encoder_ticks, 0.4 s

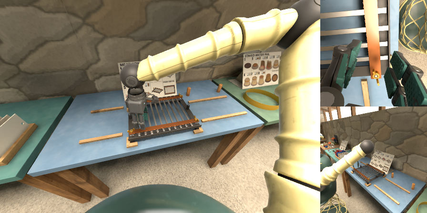R joints 127 20 74 124 -61 -71 11, 481 90 131, 0 -1 -100, -99 14 0, 50. Torso joints 465. Base. Head 0 41. Camera 135 0 522, 76 0 -65, 0 -100 0
3494,2277,2885,3453,1358,1242,2174,50,465,0,0,2048,2047,2509

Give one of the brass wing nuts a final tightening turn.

3446,2209,2919,3426,1323,1245,2022,50,466,0,0,2048,2045,2509
